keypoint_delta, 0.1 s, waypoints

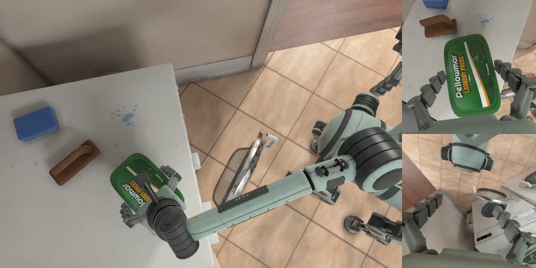R 424 663 329, 0 100 0, -54 0 -84, 116. L -134 760 71, -39 83 40, 71 0 70, 112. Camera 1730, 0 97 26, 100 0 0

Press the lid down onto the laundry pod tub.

R500500500 L501498500490499491510500508
